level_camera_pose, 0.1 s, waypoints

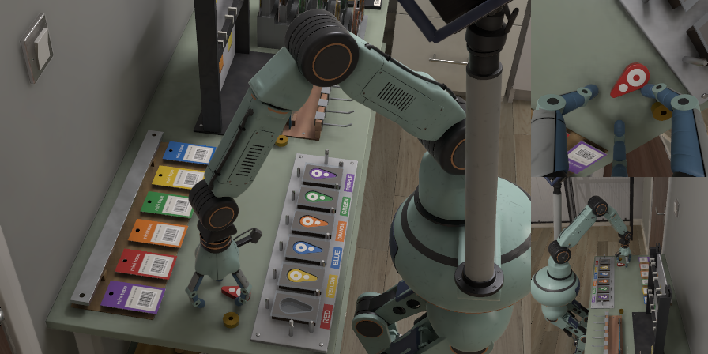R -97 1303 1048, 0 100 0, 7 0 -100, 69, tips 0 -42 147, 37 21 147, -37 21 146. Base. Camera 2121, 0 68 73, 100 0 0
R476826512500600500507500400069t500500500i500500500m500500500 B500500500

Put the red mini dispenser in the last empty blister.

R476821512500600500507500400069 B501500500
